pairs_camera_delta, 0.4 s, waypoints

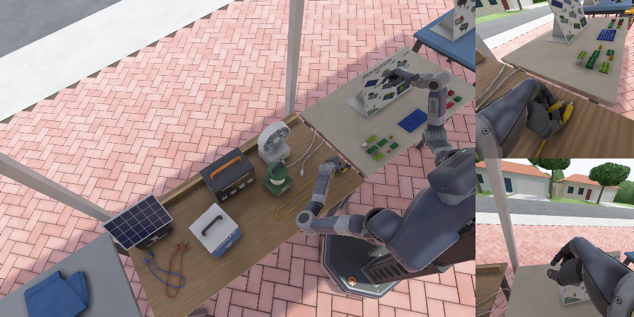R 749 -380 1324, -47 30 83, -13 -96 26, 0, tips 15 35 125, 16 58 125, 6 43 74, -10 40 66, -22 39 60. L 604 56 1532, 58 44 68, -11 87 -47, 3, tips 18 -33 106, 19 -57 107, 6 -43 73, -10 -40 64, -21 -39 59. Base. Camera 1426, -13 -48 -87

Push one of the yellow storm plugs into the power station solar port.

R: position x=+0 y=+0 z=+0 grip=+1 thumb thumb_x=+0 thumb_y=+0 thumb_z=+0 index index_x=+0 index_y=+0 index_z=+0 middle middle_x=+0 middle_y=+0 middle_z=+0 ring ring_x=+0 ring_y=+0 ring_z=+0 little little_x=+0 little_y=+0 little_z=+0 | L: position x=+0 y=+2 z=+2 rotation rx=-0.1 ry=+0.0 rz=+0.1 grip=-3 thumb thumb_x=+0 thumb_y=-3 thumb_z=-1 index index_x=+1 index_y=+4 index_z=-1 middle middle_x=+0 middle_y=+0 middle_z=-5 ring ring_x=+0 ring_y=+0 ring_z=-5 little little_x=+0 little_y=+0 little_z=-4 | base forward=+0 left=+0 turn_left=+0.0
